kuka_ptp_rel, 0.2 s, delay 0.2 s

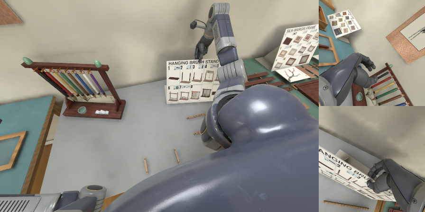R joints 56 80 -42 40 45 -103 -1, 491 -563 260, -44 22 -87, 78 -39 -50, 12, tips 15 34 123, 23 61 125, 6 61 124, -10 40 65, -21 39 59. L joints 24 16 27 109 61 -66 38, 510 381 339, 76 -65 -3, -65 -76 2, 22, tips 15 -29 124, 24 -65 125, 6 -65 125, -10 -41 66, -21 -39 60. Torso joints 565. Base. Head -30 57. Camera 93 -36 673, 46 -27 -84, -51 -86 0

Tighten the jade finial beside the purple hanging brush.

R: PTP_REL {A1 0.06, A2 -0.28, A3 -0.04, A4 0.18, A5 -0.07, A6 0.10, A7 0.04}
R: GRIP(14.2)
R: SET_thumb({thumb_x -1.8, thumb_y -15.7, thumb_z 5.4})
R: SET_index({index_x 1.7, index_y 7.4, index_z 3.2})
R: SET_middle({middle_x 0.0, middle_y 4.9, middle_z 2.9})
R: SET_ring({ring_x 0.0, ring_y 0.0, ring_z 4.0})
R: SET_little({little_x -0.5, little_y 0.1, little_z 3.9})
L: PTP_REL {A1 -0.05, A2 0.03, A3 -0.04, A4 -0.05, A5 -0.09, A6 0.07, A7 0.01}
L: GRIP(21.7)
